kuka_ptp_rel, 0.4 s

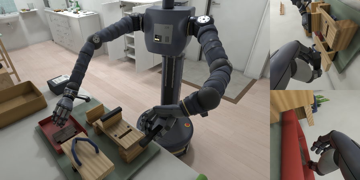R joints 83 22 -146 41 -83 -37 172, 811 -237 69, 80 1 -60, 38 76 53, 25, tips 15 27 124, 23 67 125, 4 67 125, -13 67 121, -28 67 109. L joints 66 30 -39 46 -79 67 51, 762 236 190, 77 -23 -60, 28 96 0, 16, tips 15 -31 125, 21 -62 125, 4 -62 125, -12 -74 122, -28 -75 109. Torso joints 686. Base. Camera 1143 418 661, -70 -44 -55, -50 86 -5

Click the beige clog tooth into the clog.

R: PTP_REL {A1 1.36, A2 2.00, A3 -0.06, A4 2.74, A5 -0.29, A6 -0.47, A7 -0.87}
R: GRIP(37.3)
R: SET_thumb({thumb_x 0.1, thumb_y 1.2, thumb_z 0.6})
R: SET_ring({ring_x 0.0, ring_y 1.4, ring_z 0.0})
R: SET_little({little_x -0.1, little_y 1.4, little_z 0.2})
L: PTP_REL {A1 -0.06, A2 0.08, A3 0.00, A4 0.22, A5 -0.01, A6 -0.04, A7 0.12}
L: GRIP(0.7)
